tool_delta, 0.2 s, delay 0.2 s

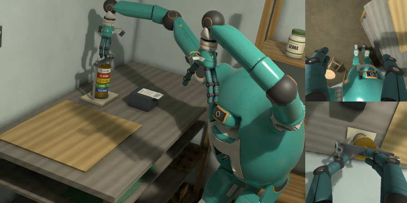R -118 745 2292, 1 100 -1, -16 0 -99, 39, tips 0 -27 145, 12 29 147, -12 29 147. L 243 570 1507, 0 100 0, -54 0 84, 126, tips 0 75 145, 12 -74 147, -12 -74 147. Base. Camera 1774, 6 39 92, 99 -15 0

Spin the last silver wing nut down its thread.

R519470501501500491503t500497501i500500500m500500500 L500500500 B500500500
